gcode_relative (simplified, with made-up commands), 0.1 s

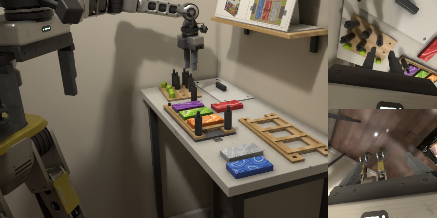R 348 -205 295, 0 0 -100, 0 -100 0, 110. L 294 675 115, 0 0 -100, 81 -59 0, 33. Base. Camera 701 -591 465, -36 86 -37, 93 37 -5

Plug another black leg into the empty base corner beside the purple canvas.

T2 G91 G1 X-1.1 Y2.2 Z-4.9 A0.1 B0.1 C0.4 S32.8
